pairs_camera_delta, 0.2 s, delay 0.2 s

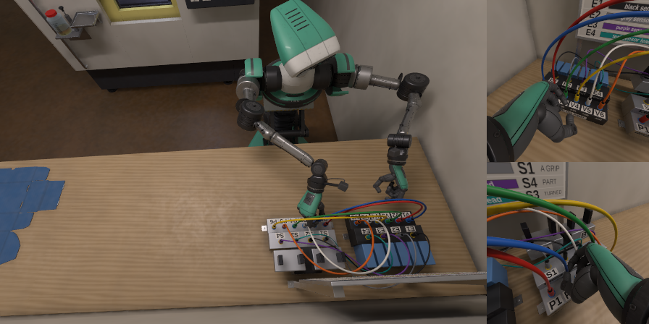R 281 229 871, 42 72 55, -72 63 -28, 0, tips 18 37 107, 19 53 108, 6 45 62, -10 43 56, -22 41 51. L 535 134 898, -47 71 53, -62 -69 38, 12, tips 17 -28 107, 17 -66 108, 6 -43 74, -10 -41 66, -21 -39 59. Base. Camera 1003, -5 -45 -89

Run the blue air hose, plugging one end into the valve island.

R: position x=+0 y=+0 z=+0 rotation rx=+0.0 ry=+0.2 rz=+0.1 thumb thumb_x=+0 thumb_y=+11 thumb_z=-6 index index_x=+2 index_y=-11 index_z=-7 middle middle_x=+0 middle_y=+0 middle_z=+0 ring ring_x=+0 ring_y=-1 ring_z=+0 little little_x=+1 little_y=+0 little_z=+0 | L: position x=+0 y=+0 z=+0 grip=+1 thumb thumb_x=+0 thumb_y=+0 thumb_z=+0 index index_x=+0 index_y=+0 index_z=+0 middle middle_x=-1 middle_y=+0 middle_z=+0 ring ring_x=+0 ring_y=+0 ring_z=+0 little little_x=+0 little_y=+0 little_z=+0 | base forward=+0 left=+0 turn_left=+0.0
